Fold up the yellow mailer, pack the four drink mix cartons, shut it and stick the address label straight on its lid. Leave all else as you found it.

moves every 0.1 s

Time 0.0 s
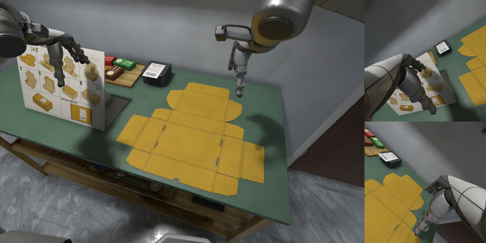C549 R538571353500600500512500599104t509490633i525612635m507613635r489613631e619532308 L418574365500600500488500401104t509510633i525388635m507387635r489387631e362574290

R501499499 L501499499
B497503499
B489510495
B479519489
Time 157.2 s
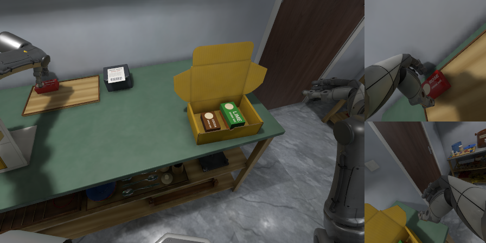C549 R599582355450548572582501557037t514524634i525577635m506578636r489578631e600634256 L336622422477597492533500406079t511497634i525402635m507401636r488401631e380554318

L503505499500497500500t500498500i500502500m500502500r500502500
L505513499500494500500t501495500i500506500m500506500r500506500
L504518498500495500500t501492500i500509500m500509500r500509500
L502518498t502490500i500510500m500510500r500510500
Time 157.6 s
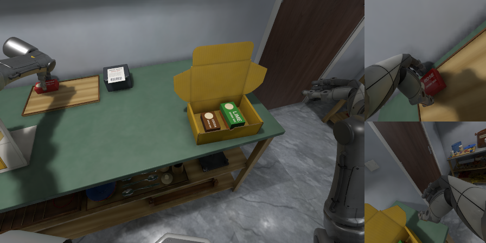C549 R599582355450548572582501557037t514524634i525577635m506578636r489578631e599633256 L337628422478597490539499408065t512491634i525409635m507409636r488409631e382558320

L502514498t502489500i500511500m500511500r500511500
L501508498t502490500i500511500m500511500r500511500
L501503498t500502500i500501500m500502500r500498500
Lt501486498i499506499m500503498r501502500
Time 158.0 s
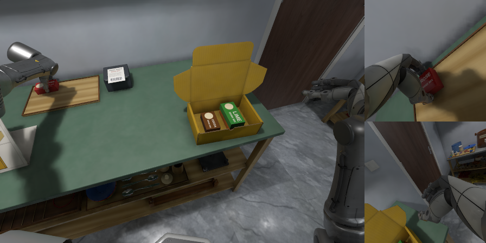C549 R599582355450548572582501557037t514524634i525577635m506578636r489578631e599634257 L337632422478597490539500408055t512487634i525416636m507415636r488414632e384561321

L501503498t502470494i499513497m500506497r501504499
L501501498t504459489i498521496m499511497r500506499
Lt503460490r500506499
L501500498t504459488i499523495m500513497
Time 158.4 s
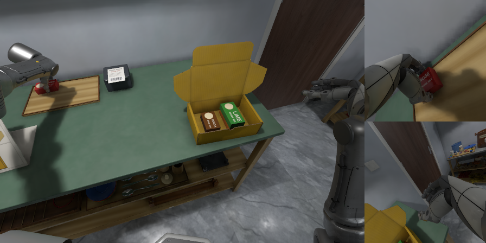C549 R599582355450548572582501557037t514524634i525577635m506578636r489578631e599634257 L337632422478597490539500408051t513484634i524417635m506416635r489415631e385562321

L501498498t504460488i499523495
L501495498t504460488
L501489498t503460489
L503481497500502501500t503460489e492485497
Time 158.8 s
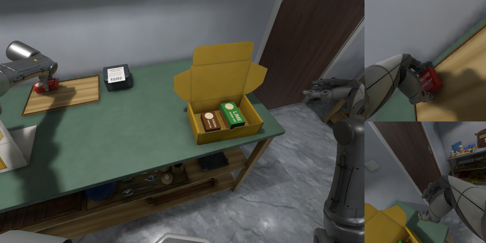C550 R599582355450548571582501557037t514524634i525577635m506578636r489578631e600633256 L337631422478597490539500408051t513483634i525417635m507416635r489415631e384560320

L512468490496510502500t503460488
L523457481492518503500t503460488
L535452475491521503500t503461489i498522495m499513498
L544454473491520501500t503461489
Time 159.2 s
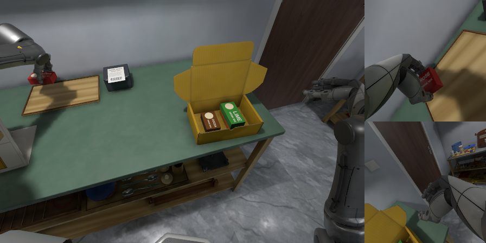C549 R599582355450548572582500557037t514524634i525577635m506578636r489578631e600633257 L348613414470594487515492401051t513484634i525417635m507416635r489415631e372544311

L550458473491519500500t503461489e485466477
L553462473491517500500t503462489e491470483
L555466473492515499500t503462490i498521496m500512497e494475486
L556468473493514498500t503463490
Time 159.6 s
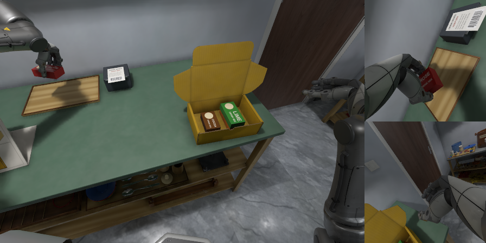C549 R599582355450548572582501557037t514524634i525577635m506578636r489578631e600634257 L369598403466593485491481402051t513484634i525417635m507416636r489415631e366531301

L558470473493513498500t503463490
L559473474493513498500t503463490
L560475475493512497500t503464490
L557478476494511497500t503464490
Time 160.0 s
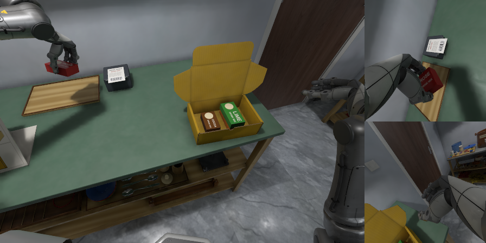C549 R599582355450548572582501557037t514524634i525577635m506578636r489578631e600634257 L394587392465592484472474408051t513484634i524417635m507416636r489416631e365525298

L536486484t502464490e505492504
L514494493498502499500t502464490
Lt502464490
Lt502464491i499520496
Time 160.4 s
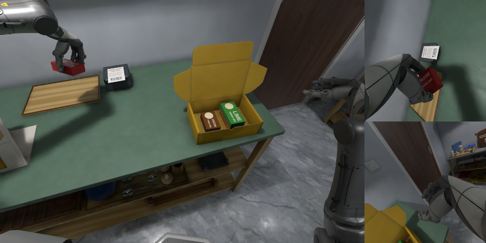C549 R599582355450548572582501557037t514524634i525577635m506578636r489578631e600633257 L400585390465592483469472409051t513484634i525417635m507416635r489416631e366523298

Lt502464491
Lt502464491
L501498500t502464491
Lt502464491
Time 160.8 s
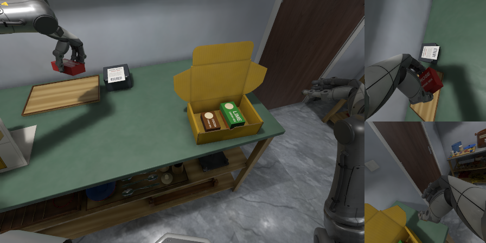C549 R599582355450548572582501557037t514524634i525577635m506578636r489578631e600633257 L400585390466592483469472409051t513484634i525417635m507416635r489416631e366523298

Lt502464491
Lt502464491
Lt502464491
Lt502464491
L514494494499503500500t502464491
L538488484498507499500t502464491
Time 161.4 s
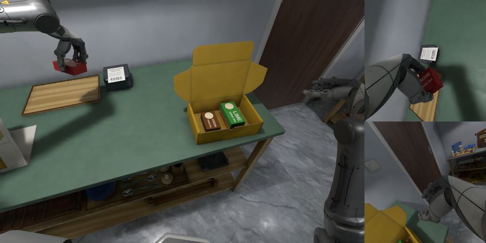C549 R599582355450548572582501557037t514524634i525577635m506578636r489578631e600633257 L404584388465592483466471411051t513484634i525417635m507416635r489416631e367523299

L557483477497510498500t502464491m499511498
L563483475497510497500t502464491
L563485476497510497500t502464491e514492516
L563489476496510497500t502464491e517492519
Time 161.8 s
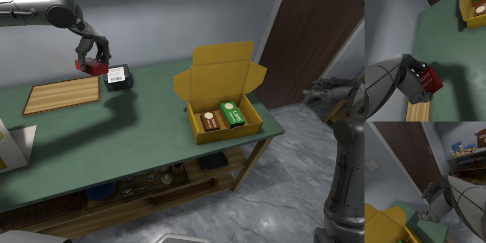C549 R599582355450548572582501557037t514524634i525577635m506578636r489578631e600633257 L430578379466593485452469418051t513484634i525417635m507416636r489416631e370520303

L564490477497510496500t502464491m500511497e519494521
L564492477498511496500t502464491e521496523
L564494478498511496500t502464491e523497524
L564496478498510495500t502464491e527499526
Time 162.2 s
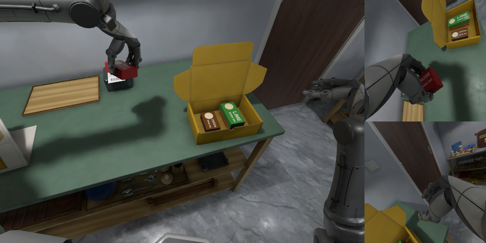C549 R599582355450548572582501557037t514524634i525577635m506578636r489578631e599633257 L458575370469594488438470428051t513484634i525417635m507416635r489416631e379518312

L565500479499510495500t502464491e529502527
L565502481500511495500t502464491e532504528
L564507481501512494500t502464491e534507528
L564511483502512494500t502464491e534511527
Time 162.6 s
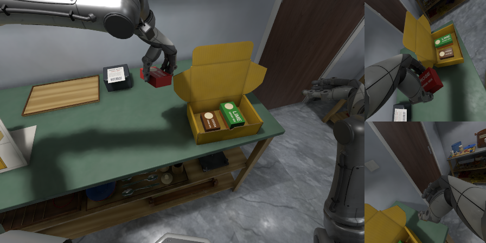C549 R599582355450548572582501557037t514524634i525577635m506578636r489578631e599634257 L485578362474596493425475439051t513484634i525417635m507416635r489416631e392519324

L563516485503512494500t502464491e537516527
L561522487503513494500t502464491e538522526
L558529491505514493500t502464491e535528523
L554537494507515493500t502464491
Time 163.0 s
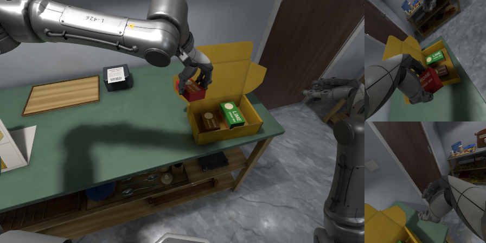C549 R599582355450548572582501557037t514524634i525577635m506578636r489578631e599633257 L511588358481598503412485454051t513484634i525417635m507416635r489416631e408526335

L547544498508515493500t502464491
L539551503509515493500t502464491
L529553507510514494500t502464491
L518550509510513495500t502464491
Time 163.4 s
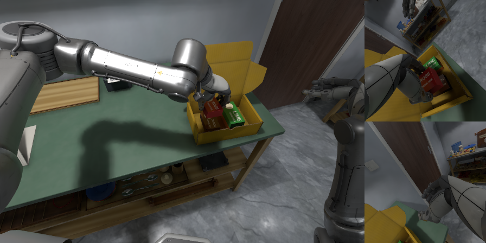C549 R599582355450548572582501557037t514524634i525577635m506578636r489578631e599633257 L528609361491598518404496473051t513484634i525417635m507416635r489416631e419545340

L509542507507509496500t502464491
L503533503t502464491
L499524501t502464491
L498515500t502464491e499511498
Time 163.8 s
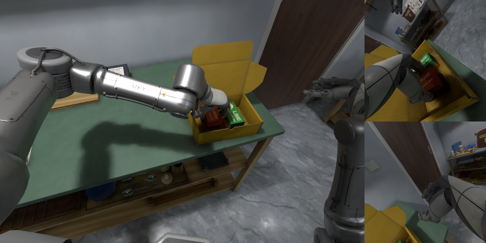C549 R599582355450548572582501557037t514524634i525577635m506578636r489578631e599633257 L529622362494597523402499478051t513484634i525417635m507416635r489416631e420559340

L499508499501500500500t502464491e499505499
L499503500t502464491e501502500
Lt502464491
Lt502464491
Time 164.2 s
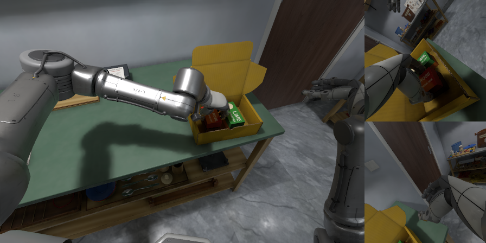C549 R599582355449548572582501557037t514524634i525577635m506578636r489578631e599633257 L529624363494597523402499478051t513484634i525417635m507416635r489416631e420560339

L499499499t502464491
Lt502464491
Lt502464491
L499499499t502464491
Lt502464491
L497500499t502464491
Lt502464491
Lt502464491
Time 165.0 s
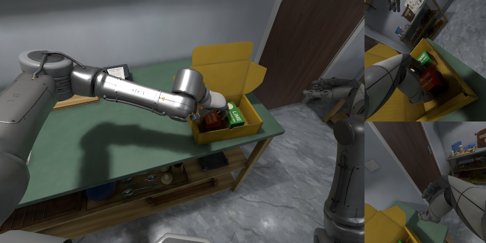C549 R599582355449548572582501557037t514524634i525577635m506578636r489578631e599633257 L529624363494597523402499478051t513484634i525417635m507416635r489416631e420560339

Lt502464491r499505499
Lt502464491
L499499499t501467492i499518496m500510498
Lt500485498i500508499m500504499r500502500
L499498499t500501500i500499500m500500501r501500500
L499497499m500499500r501499500
L499496499m500499500r500499500
